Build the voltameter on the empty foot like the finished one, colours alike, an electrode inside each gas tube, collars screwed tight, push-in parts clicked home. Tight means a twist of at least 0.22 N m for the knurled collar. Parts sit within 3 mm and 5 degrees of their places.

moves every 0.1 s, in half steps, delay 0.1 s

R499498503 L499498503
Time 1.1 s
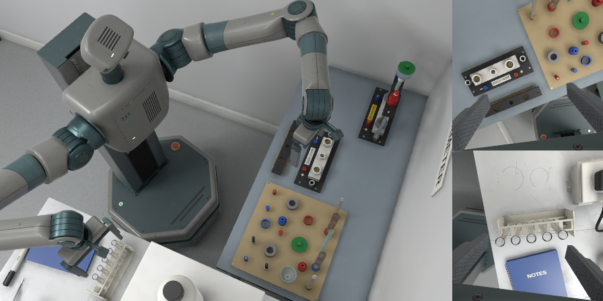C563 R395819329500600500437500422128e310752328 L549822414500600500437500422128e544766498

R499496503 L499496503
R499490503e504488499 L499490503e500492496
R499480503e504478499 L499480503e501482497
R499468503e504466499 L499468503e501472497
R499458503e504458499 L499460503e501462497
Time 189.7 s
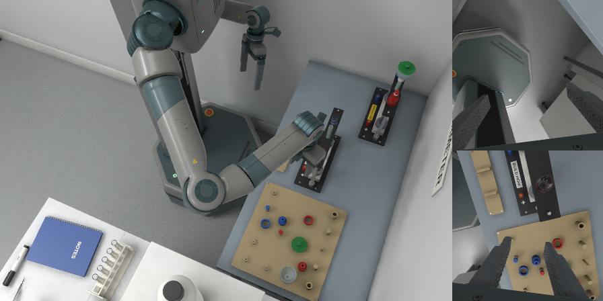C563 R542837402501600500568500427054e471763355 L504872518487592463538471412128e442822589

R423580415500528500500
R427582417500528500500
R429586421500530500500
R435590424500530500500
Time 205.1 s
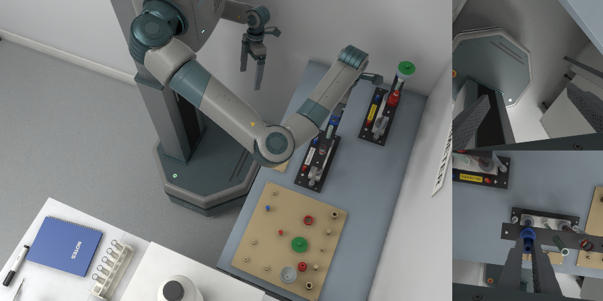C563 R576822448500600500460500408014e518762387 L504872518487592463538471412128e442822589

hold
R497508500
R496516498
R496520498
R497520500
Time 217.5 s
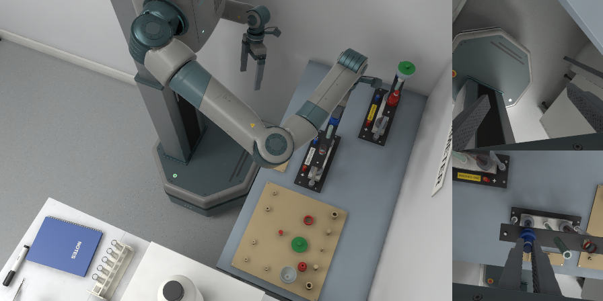C563 R576825448500600500459500409016e517764387 L504872518487592463538471412128e442822589

hold
R497492500
R497478500
R499462496
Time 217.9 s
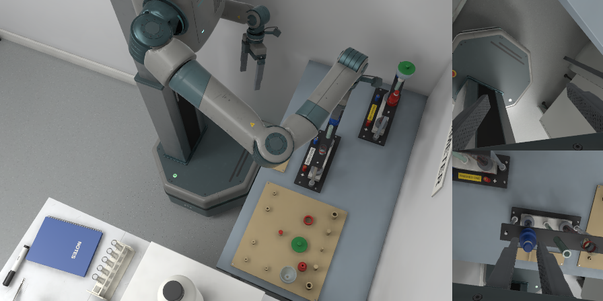C563 R576824448500600500460500409031e517763387 L504872518487592463538471412128e442822589

R500450487
R503458465
R507478434
R511504406500500500523
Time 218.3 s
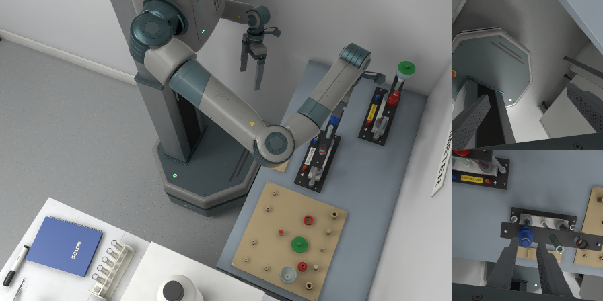C563 R576817446500600500460500409031e518760385 L504872518487592463538471412128e442822589

R509526390e457496450
R504544384e451502449
R497554384
R489562387
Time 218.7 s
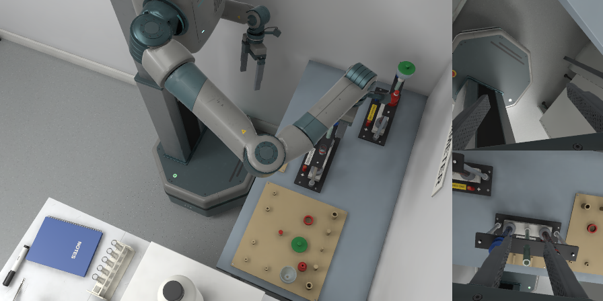C563 R578821428500600500460500409054e511759377 L504872518487592463538471412128e442822589

R482568391
R475572395
R469576400
R461578406
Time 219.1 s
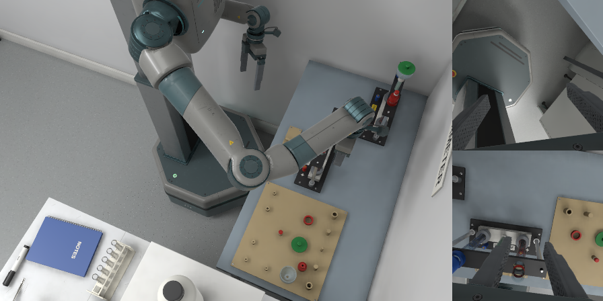C563 R576832409500600501460500408054e500762370 L504872518487592463538471412128e442822589

R455580408
R449582413e438522472
R445584418
R445586424
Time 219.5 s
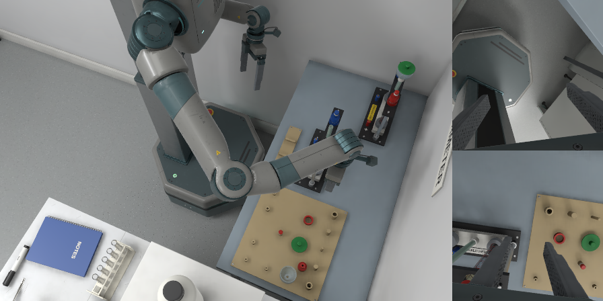C563 R568846393500600501460500408054e489767365 L504872518487592463538471412128e442822589

R442590431
R444594437
R450598445
R462590461497498500500
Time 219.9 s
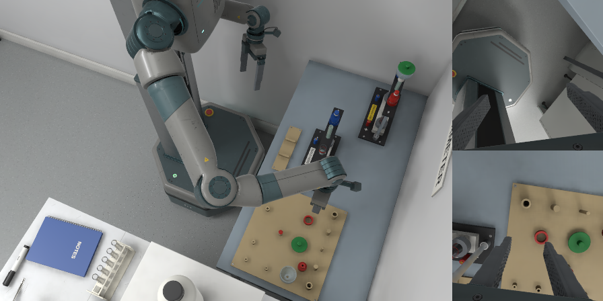C563 R559862380500600501460500408054e479772362 L504872518487592463538471412128e442822589

R477572477
R490546493
R497522500499500498500
hold
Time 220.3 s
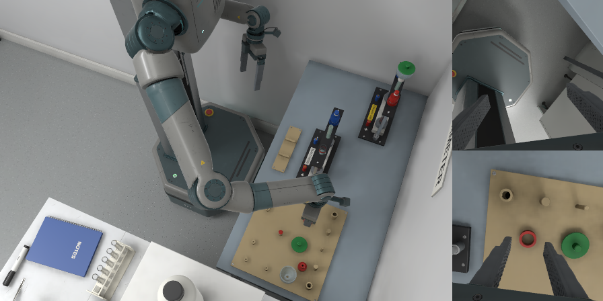C563 R554876375500600500460500408054e476778363 L504872518487592463538471412128e442822589

hold
hold
R498506501
R498518501
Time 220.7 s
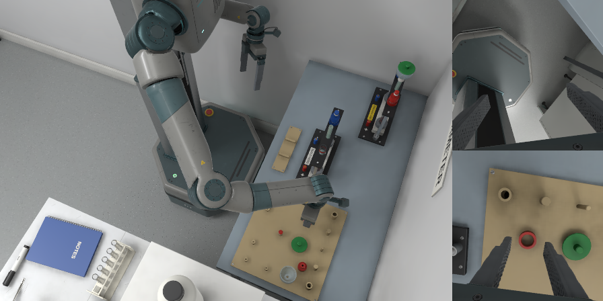C563 R554877375500600500460500408054e476778363 L504872518487592463538471412128e442822589

R500532503e510512510
R500538503e513514513
R500538503
R498530501
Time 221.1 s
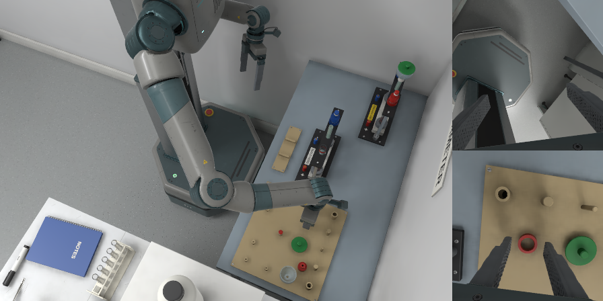C563 R554883375500600500460500408054e477780365 L504872518487592463538471412128e442822589

R497520502
hold
hold
hold
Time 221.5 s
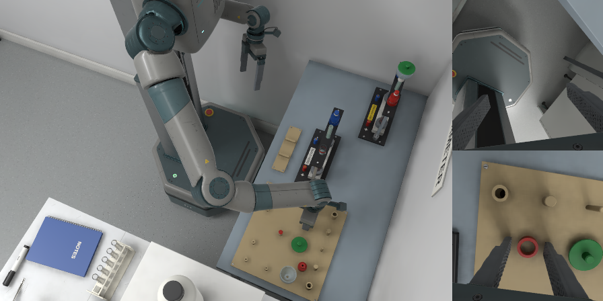C563 R554886375500600500460500408054e477782366 L504872518487592463538471412128e442822589

R498498501500500500460
R498498501500500500460
R498498501500500500460
R500496503500500500490
R500496503500500500490
R500496503500500500490
hold
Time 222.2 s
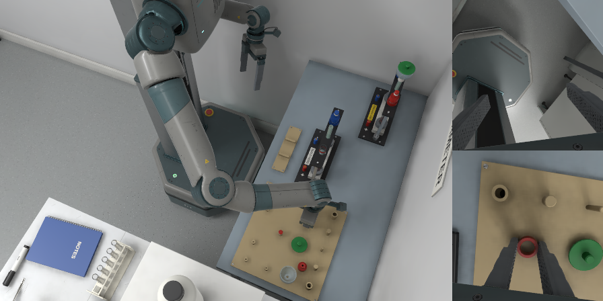C563 R554886375500600500460500408033e477782366 L504872518487592463538471412128e442822589

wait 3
R500484500
R500464503
R501430504
R500402510
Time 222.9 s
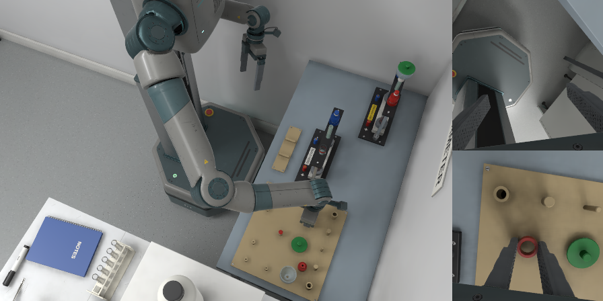C563 R554883375500600500460500408033e477781365 L504872518487592463538471412128e442822589

R501380517
R503372528e498446471
R506372541e507446477
R509376551e515450483
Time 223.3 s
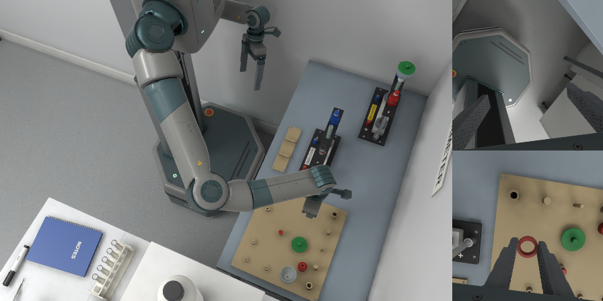C563 R554863378501600500460500408033e475773360 L504872518487592463538471412128e442822589

R511382560e523456490
R512386569
R513392580
R517398588
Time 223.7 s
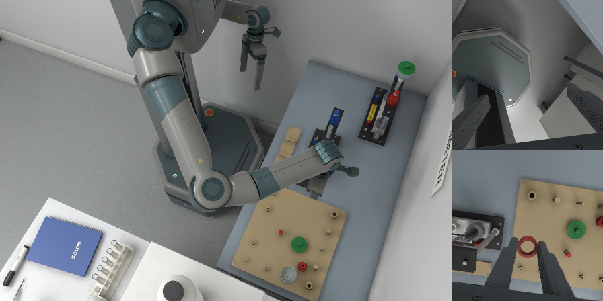C563 R557843388501600500460500408033e477765358 L504872518487592463538471412128e442822589

R517406595
R519414601
R519426607
R519440607501502502500e571482537
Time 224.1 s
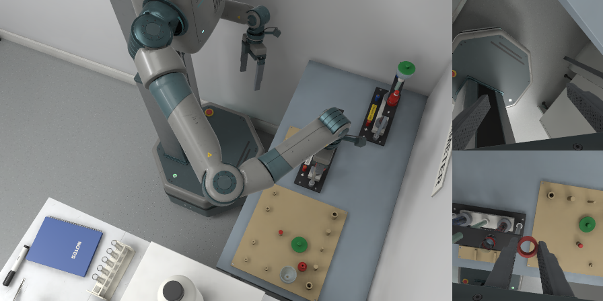C563 R560827404500600500460500408033e486761360 L504872518487592463538471412128e442822589

R516464591e560492535
R512488569
R505512539
R501524517
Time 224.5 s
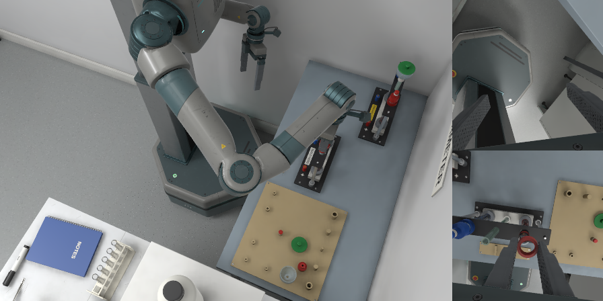C563 R563822419500600500460500409033e496759366 L504872518487592463538471412128e442822589

R499522506
R498512501
hold
hold
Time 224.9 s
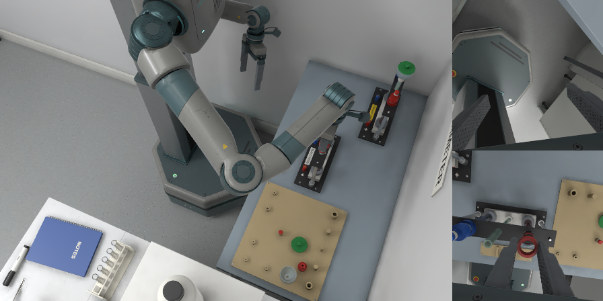C563 R563825420500600500460500409033e497761367 L504872518487592463538471412128e442822589

hold
R498510501
R497522500
R497530500
R498530501
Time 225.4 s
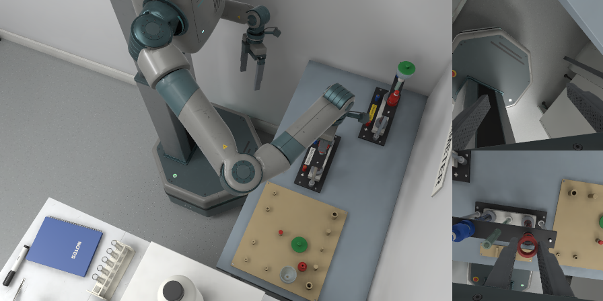C563 R563827420500600500460500409033e497762367 L504872518487592463538471412128e442822589

R498538501
R498546501499500498500
R498544501
R498532501
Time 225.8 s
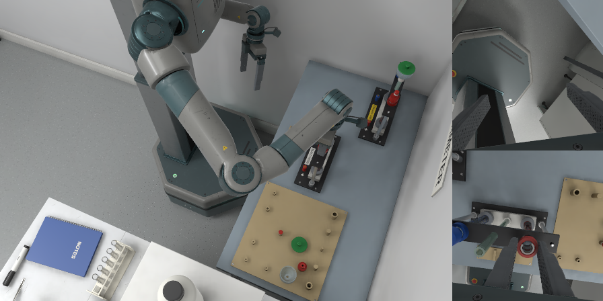C563 R563834419500600500459500409033e496766368 L504872518487592463538471412128e442822589

R498518501
hold
hold
hold
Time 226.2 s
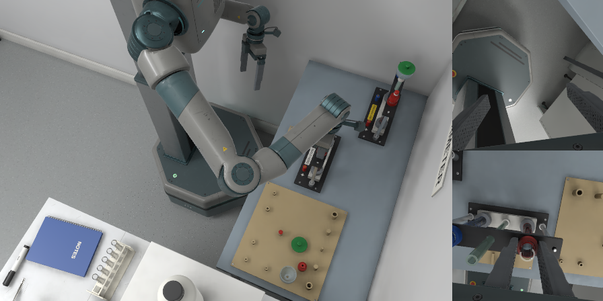C563 R563838419500600500459500409033e495768369 L504872518487592463538471412128e442822589

hold
R498498501500500500517
hold
hold
hold
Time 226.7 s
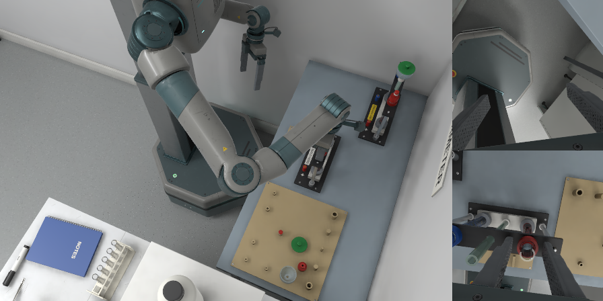C563 R563838419500600500460500409050e495768369 L504872518487592463538471412128e442822589

R498496501
R498482501
R498464501
R499440498
R497428492500498500500
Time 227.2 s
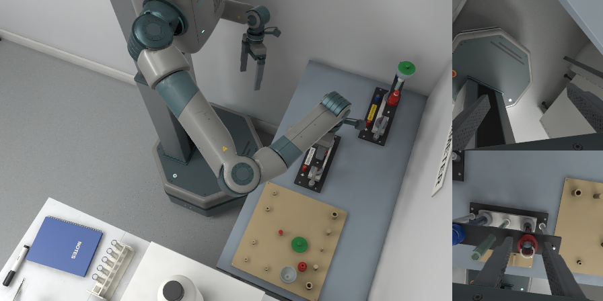C563 R563835419500600500459500409050e496767368 L504872518487592463538471412128e442822589

R494436472500494500500e493456478
R487458447500488500486e474464469
R480490415500482500500e452476461
R475516391500478500500e434488457
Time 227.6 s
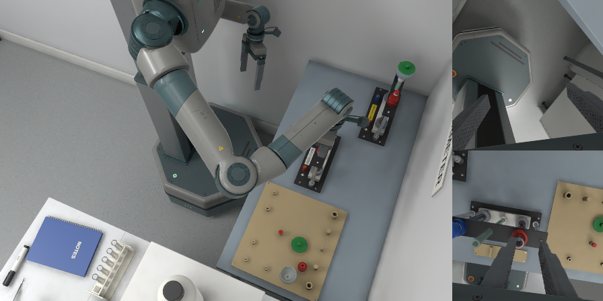C563 R562826413500600500464500407036e494761365 L504872518487592463538471412128e442822589

R473536379500476500500
R475546378500478500500
R476554380500480500500
R476556383499482498500
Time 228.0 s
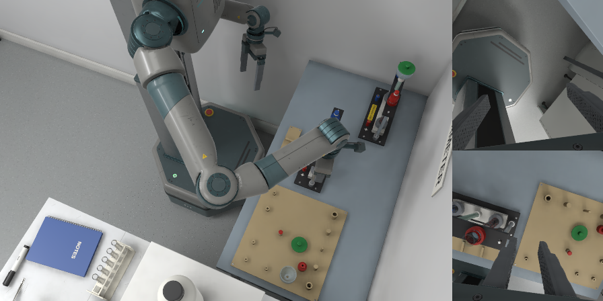C563 R558832393500600501477501403036e482759358 L504872518487592463538471412128e442822589

R474562384497482500500
R475564385497482500500
R477568387499484498500
R477568387499484498500e471508492
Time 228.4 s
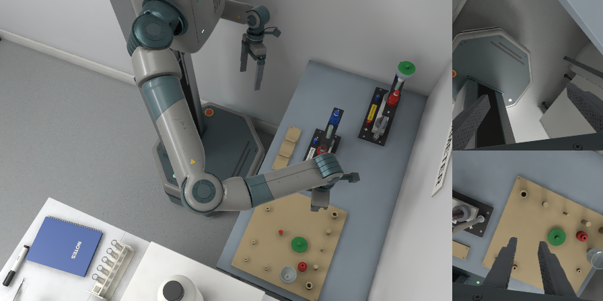C563 R554843373500600500487500401036e473761355 L504872518487592463538471412128e442822589

R476570390499482498500
R477572391499482498500
R479576393499482498500
R480580397497480500500
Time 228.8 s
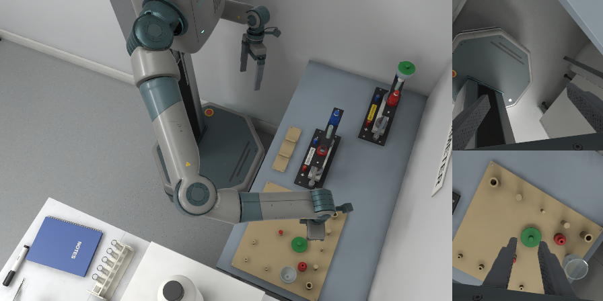C563 R550856353500600501498501400036e468763354 L504872518487592463538471412128e442822589

R480584405497480500500
R483584415497480500500
R488572441
R493556468
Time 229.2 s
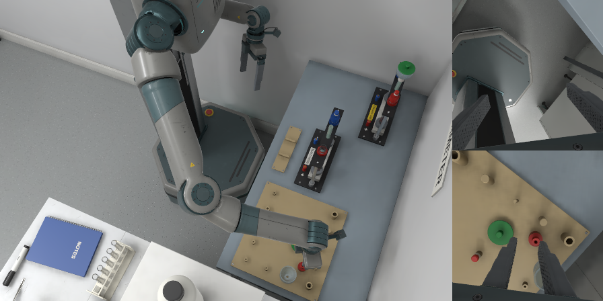C563 R546870337500600501509501400036e470769356 L504872518487592463538471412128e442822589

R497532490
hold
R500502503499498498500
R500498503
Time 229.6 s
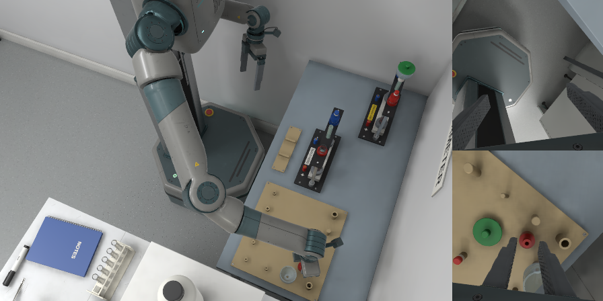C563 R546876334500600500511500401036e472773359 L504872518487592463538471412128e442822589

hold
hold
R500508503
R498520504
R499528506
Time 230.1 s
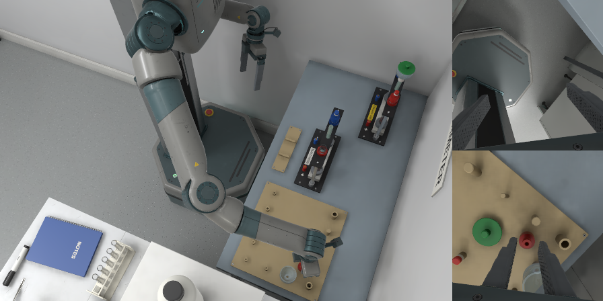C563 R546877334501600500512500401036e472773359 L504872518487592463538471412128e442822589

R500528503
R500518503
hold
hold
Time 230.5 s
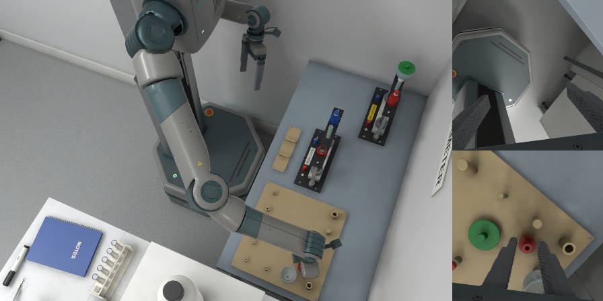C563 R546882334500600500512500401036e474776361 L504872518487592463538471412128e442822589

hold
R498498501500500500464
hold
hold
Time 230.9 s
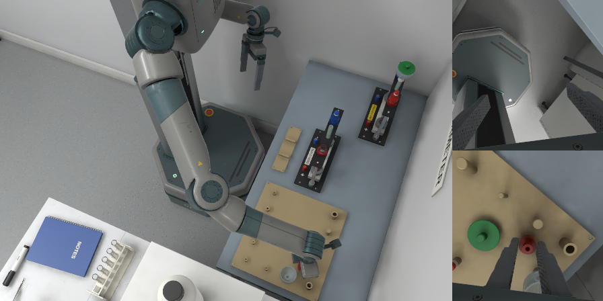C563 R546882334501600500512500401016e474776361 L504872518487592463538471412128e442822589

R500496503
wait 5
R500496503
hold
hold
R500480503
R500462507500502500500e491476484
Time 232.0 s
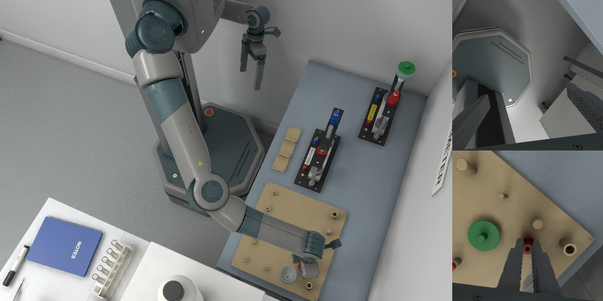C563 R546882334500600500512500401014e475776362 L504872518487592463538471412128e442822589

R503432523500504500500e478460471
R506410544500508500500
R511398567500514500500
R514398585500518500500
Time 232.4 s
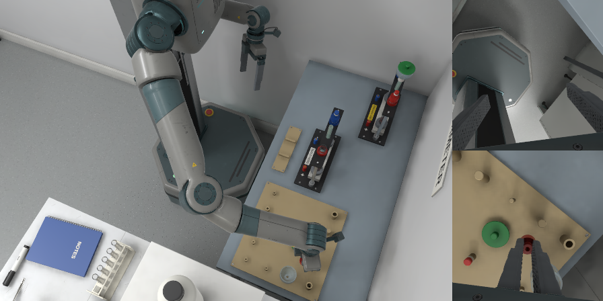C563 R547871338501600500508500400014e471770357 L504872518487592464538471412128e442822589

R517404598501520502500
R519408604501518502500
R519414607501518502500
R521418610500518500500e519474498
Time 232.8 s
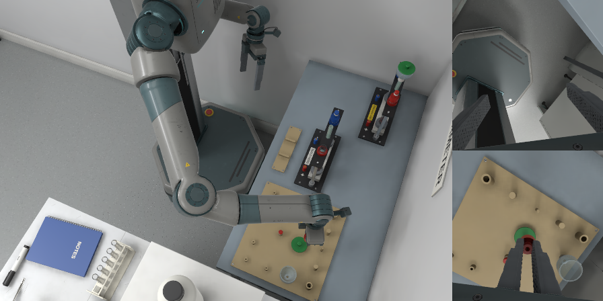C563 R550855354501600499497499400014e468764354 L504872518487592463538471412128e442822589

R521420613500518500500
R522422614503516500500
R520426615503516500500
R521428617501516502500
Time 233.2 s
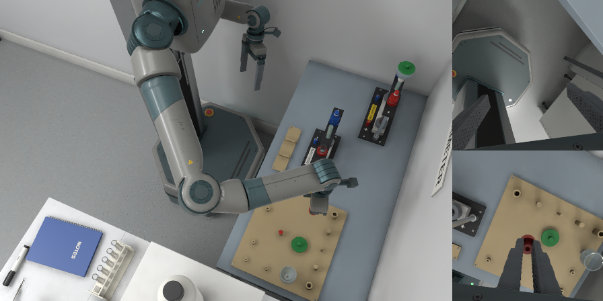C563 R554841373501600499487499401014e471760354 L504872518487592463538471412128e442822589

R521430617500518500500
R521430617500518500500
R523432619501518502500e565486526
R522436621501520502500
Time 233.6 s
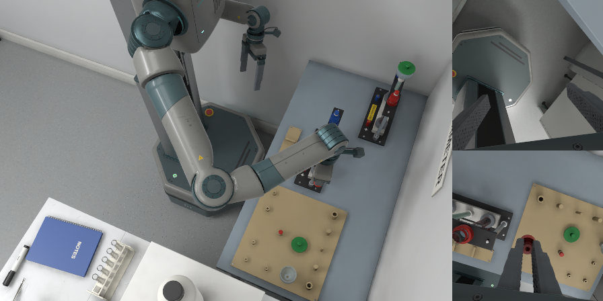C563 R558829393501600499476499403014e480759356 L504872518487592463538471412128e442822589

R523440619501522502500
R520446615500524500500
R517462595500520500500
R512482571500514500500
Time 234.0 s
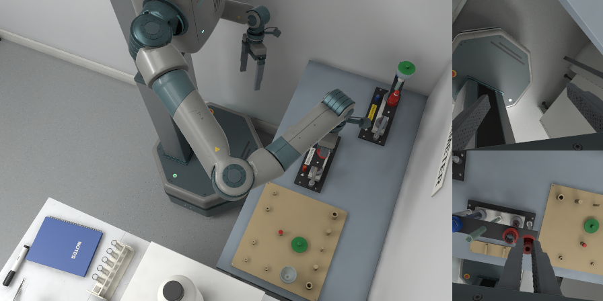C563 R563820413501600499464499407014e492757363 L504872518487592463538471412128e442822589

R506506541
R502522519
R499522506
hold
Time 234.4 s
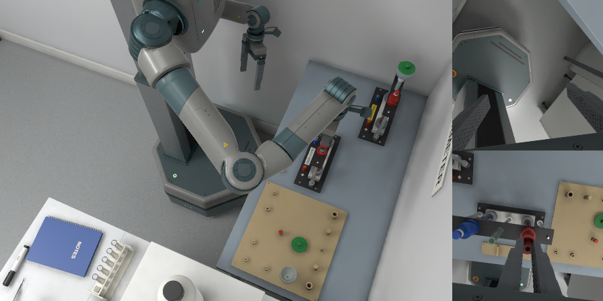C563 R564821420500600499459499409014e498759367 L504872518487592463538471412128e442822589

hold
hold
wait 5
R496508501
R494516499
